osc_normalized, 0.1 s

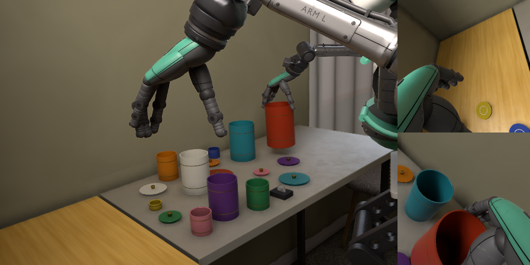R 452 -377 198, 0 1 -100, 97 -25 0, 96, tips 14 -14 122, 21 107 124, 4 105 126, -12 101 122, -28 100 105. L 355 496 346, -1 -1 -100, -100 -1 1, 96, tips 15 12 123, 21 -106 124, 4 -106 125, -13 -107 122, -28 -104 102. Base. Camera 88 951 477, 46 -85 -26, -89 -45 -8

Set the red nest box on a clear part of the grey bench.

[0.053, -0.058, -0.038, -0.010, -0.003, -0.036, -0.85, 0.000, 0.000, 0.000, 0.000, 0.000, 0.000, 0.000, 0.000, 0.000, 0.000, 0.000, 0.000, 0.000, 0.000, 0.000, 0.000, 0.000, 0.000, 0.000, 0.000, 0.000, -1.00, 0.000, 0.000, 0.000, 0.000, 0.000, 0.000, 0.000, 0.000, 0.000, 0.000, 0.000, 0.000, 0.000, 0.000, 0.000, 0.000, 0.000, 0.000]
